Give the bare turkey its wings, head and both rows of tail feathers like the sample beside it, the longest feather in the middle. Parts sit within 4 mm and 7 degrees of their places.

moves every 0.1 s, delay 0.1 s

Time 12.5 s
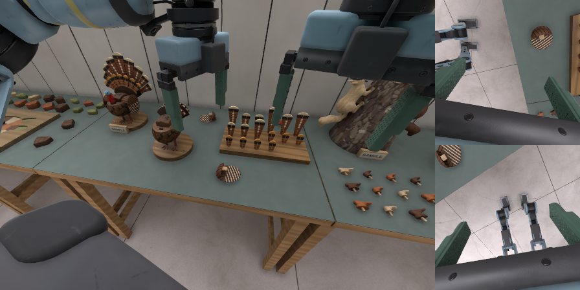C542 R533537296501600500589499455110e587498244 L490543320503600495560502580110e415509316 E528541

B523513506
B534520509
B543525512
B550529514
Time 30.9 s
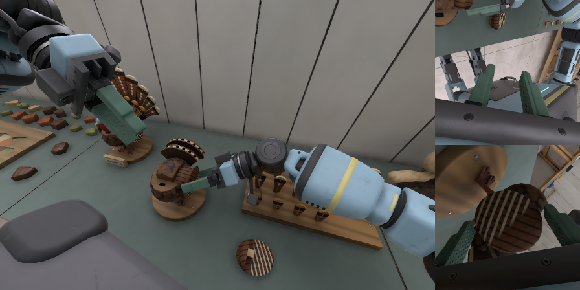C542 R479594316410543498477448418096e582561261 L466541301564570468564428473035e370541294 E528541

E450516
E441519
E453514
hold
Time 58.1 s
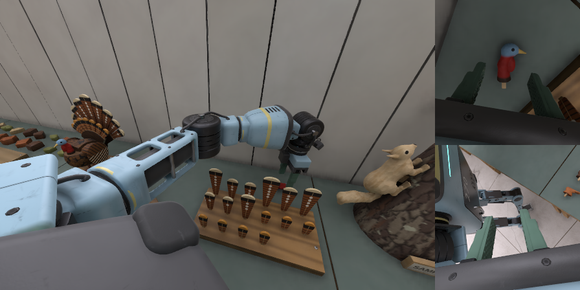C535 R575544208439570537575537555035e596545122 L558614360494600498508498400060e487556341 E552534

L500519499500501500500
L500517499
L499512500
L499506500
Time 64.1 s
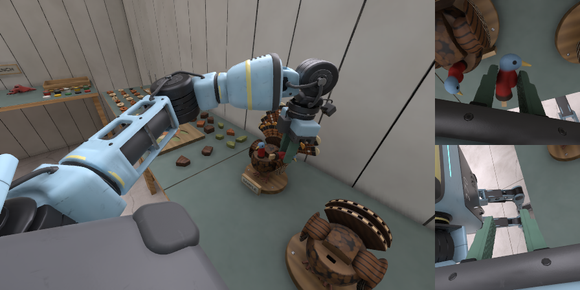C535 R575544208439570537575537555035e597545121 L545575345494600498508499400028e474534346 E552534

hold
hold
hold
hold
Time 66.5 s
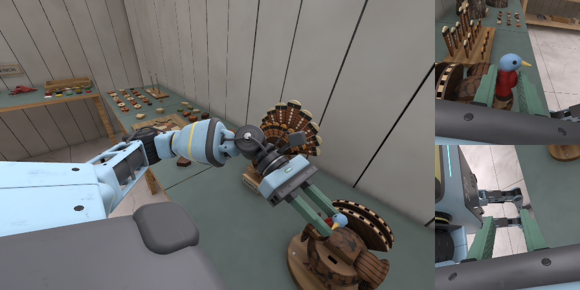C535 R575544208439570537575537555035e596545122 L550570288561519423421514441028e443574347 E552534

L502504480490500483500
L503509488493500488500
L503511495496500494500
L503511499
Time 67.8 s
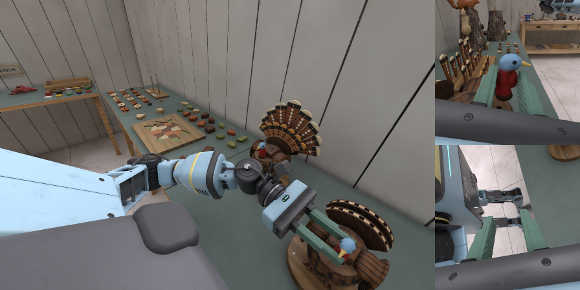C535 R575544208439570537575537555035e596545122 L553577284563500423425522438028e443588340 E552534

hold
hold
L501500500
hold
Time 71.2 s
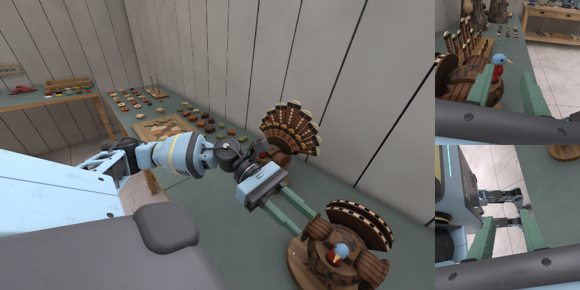C535 R575544208439570537575537555035e596545122 L538573295564516425423509437038e429576344 E552534

L477484508499497519500
L479485508498496519500
L480485507498495519500
L481486507498494519500
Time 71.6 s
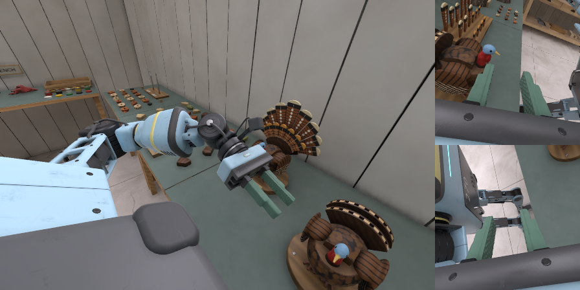C535 R575544208439570537575537555035e596545122 L528566298561531427427486433038e420562344 E552534

L481486507498494518500
L481486508497493518500
L480485508498493518500
L479485508499493518500
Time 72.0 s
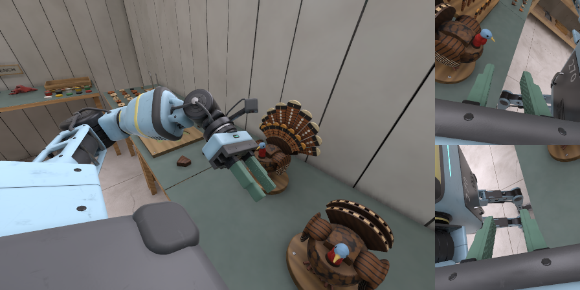C535 R575544208439570537575537555035e596545122 L519558301557546432443462427038e413553343 E552534

L478484509500492518500
L476482510501492517500
L475481510503492516500
L477482509504493514500
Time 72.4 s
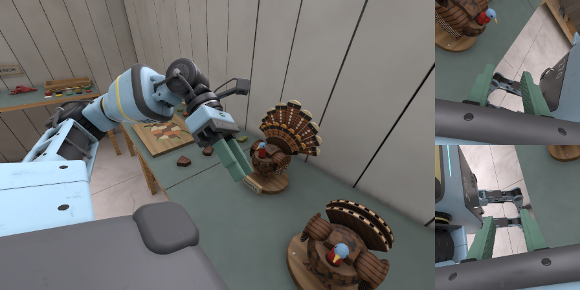C535 R575544208439570537575537555035e596545122 L508550305551560438463451422038e410548341 E552534

L480484508504494511500
L484487507504496508500
L489491505503498506500
L494495503
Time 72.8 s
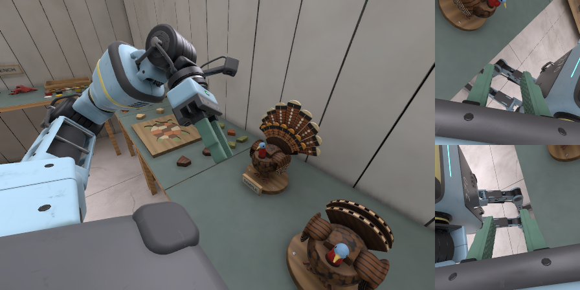C535 R575544208439570537575537555035e596545122 L501545307547569444474450417038e409547341 E552534

L498498501500500501500
hold
hold
hold
R500498500 L500498500
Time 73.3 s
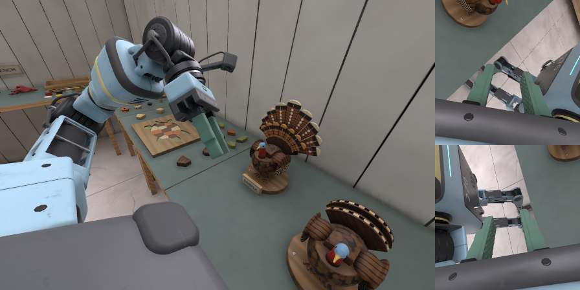C535 R575544208439570537575537555035e596545122 L500544308545569444475450417038e410547341 E552534

R499491500e503501505 L500491500e502494500
R499482499e505501510 L499483499501500500500e506491501
R500476499500500499500e507497513 L499476499e509490503
R500476500e505493512 L500476500e508489503
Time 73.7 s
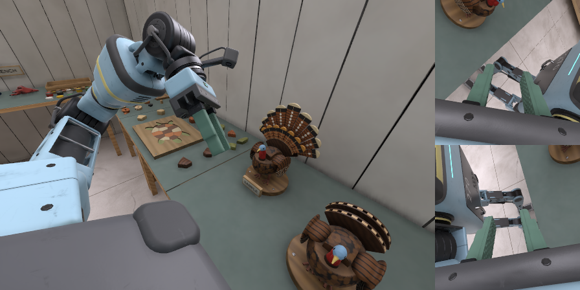C535 R576542208439570538575536555035e599549125 L501542308545570445475451417038e412548343 E552534

R500478500e502489508 L500478500500500499500e504486501
R499479500500500500500e501488507 L500479500e503485500
R499481500e500489506 L500481500e503485499
R500481500e499489507 L500480500e503484499
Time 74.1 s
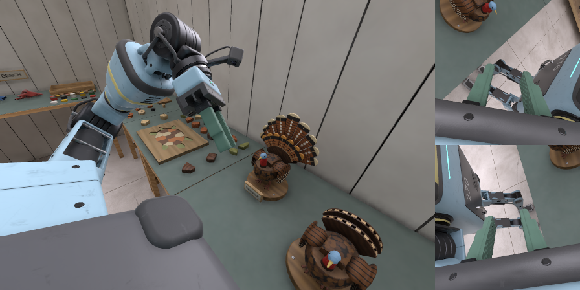C535 R579543211440570538576535555035e604555133 L504543311546570445474451417038e419553346 E552534

R501482500e498489507 L501481500e502483498
R502487501e496491505 L501487501e500485497
R502496501499500501500e498500506 L502497501499500501500e502495498
R501502501e500505506 Le503502500
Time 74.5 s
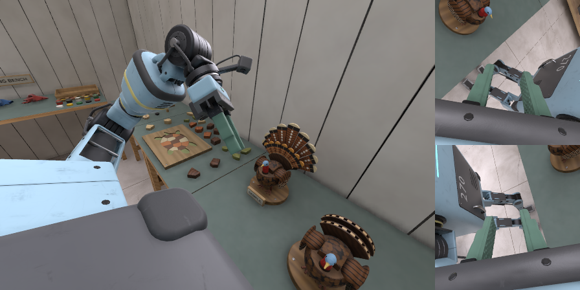C535 R584547215439570538576536555035e607562139 L509548315546569444474451417038e424558349 E552534

hold
hold
L499498500
hold
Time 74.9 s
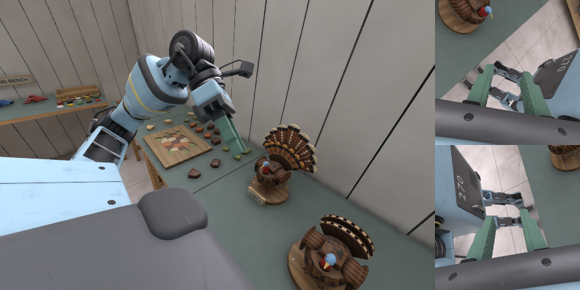C535 R584548215439570537575537555035e607564140 L509548315545569444475450417038e424558349 E552534

B502502506
B505507520
B509514536
B513520550
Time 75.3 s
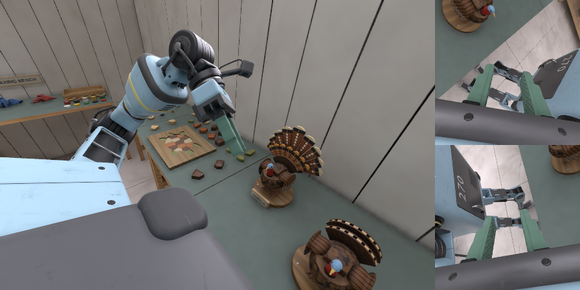C534 R584548215439570538575536555035e606563138 L509548315545570444475450417038e426558350 E552534

B515524560
B516526567
B516526569
B516526567
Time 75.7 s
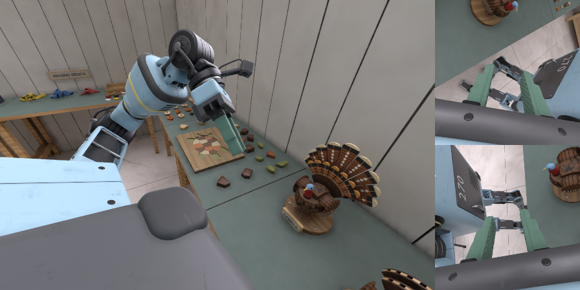C535 R584548215439570537575537555035e607563140 L509548315545569444475450417038e424558348 E552534

B515524561
B513519551
B509514538
B505508522
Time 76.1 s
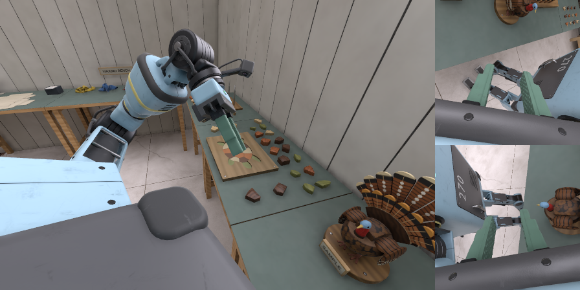C535 R584548215439570537575537555035e607563139 L509548315545569444475450417038e424558348 E552534

hold
hold
hold
hold
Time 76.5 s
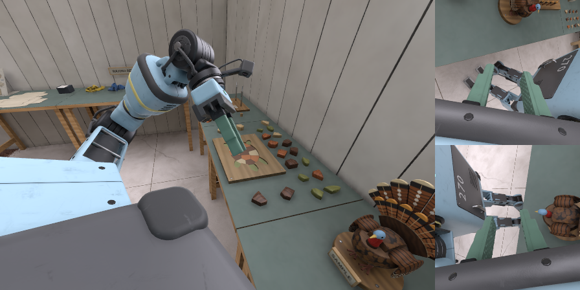C535 R584548215439570537575537555035e607563140 L509548315545569444475450417038e424558349 E552534

hold
hold
hold
hold
E497501
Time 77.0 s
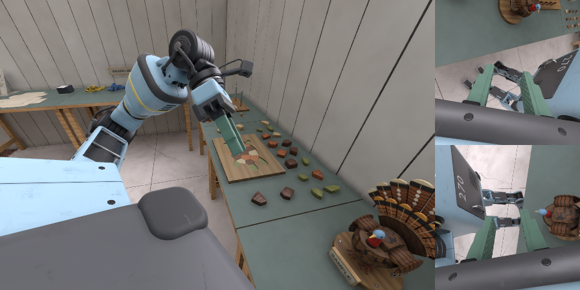C535 R584548215439570537575537555035e607563140 L509548315545569444475450417038e424558349 E552534

E482502
E456504
E425506
E395509
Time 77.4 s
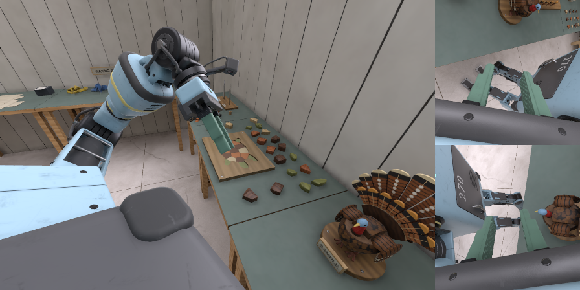C535 R585548224436570531569537562035e616563152 L500548315551569449483450415038e412558340 E547534

E370511
E351512
E340513
E337513
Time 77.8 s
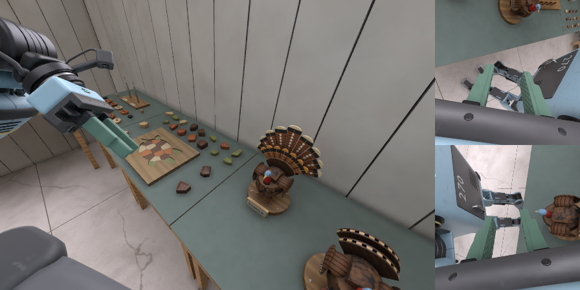C538 R569546277430570486518537591035e637562238 L446546298571569490538450422038e361557266 E509537

E343513
E357512
E378510
E405507
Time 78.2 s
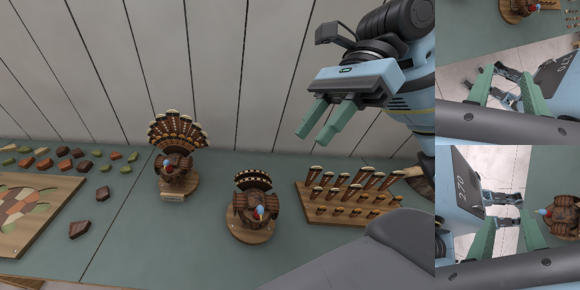C541 R531545307449570450465537586035e609561312 L416545258565569531574450455038e363556184 E476540

E437505
hold
hold
hold
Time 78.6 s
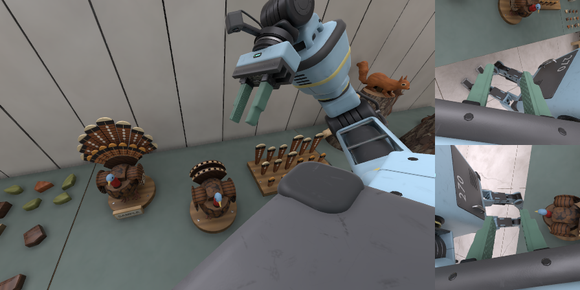C542 R507545313465570438443537573035e581560339 L411545235554569547584450478038e380555149 E460542

hold
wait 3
Re504496499
Re512488497
Re515482496
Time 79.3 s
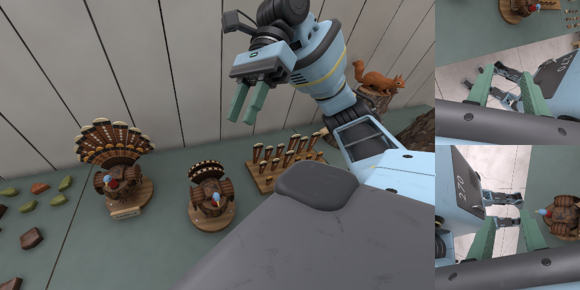C542 R507545313465570437442537573035e582560339 L411545234554569548584450478038e380555148 E460542

Re514483496
Re514483495
Re512483495
Re511483495
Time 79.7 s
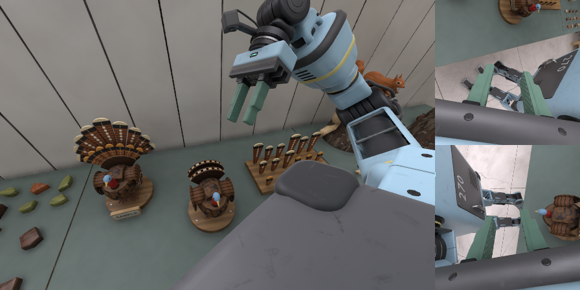C542 R507545313465570437442537573035e589550337 L411545234554569548584450478038e380555148 E460542

Re508487496
Re508489496
Re507488496
Re507489496
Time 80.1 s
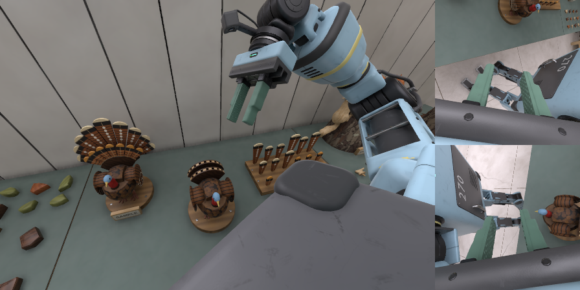C542 R507545313465570438442537573035e592545335 L411545234554569548584450478038e380555148 E460542

Re504489497
Re504490497
hold
hold
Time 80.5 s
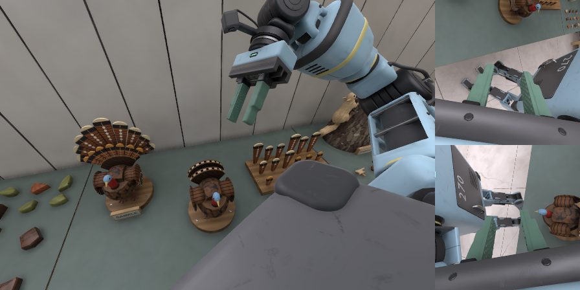C542 R507545313465570438442537573035e594541334 L411545234554569548584450478038e380555148 E460542

hold
hold
R503505502501501500497
R506512505502501501493
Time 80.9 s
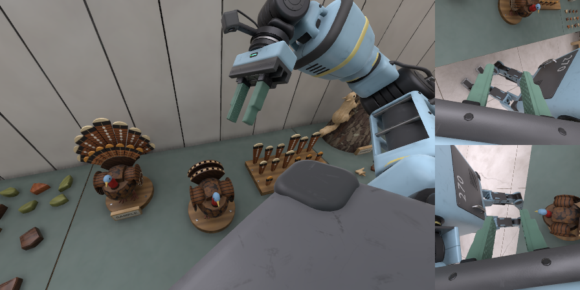C542 R508546314465570438443536574032e595542334 L411545234554569548584450478038e380555148 E460542

R513522510503502501500
R518532514505504501500
R523540517506505501500
R525544519506506501500
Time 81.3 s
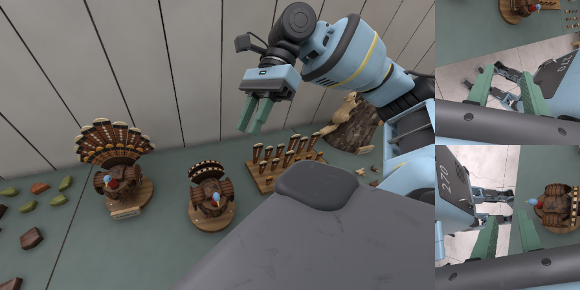C542 R515559319460573445446530579028e605545327 L411545234554569548584450478038e380555148 E460542

R525545520506506501500
R525545521507506501497
R526545521507506501497
R526545520507506501500e521500474
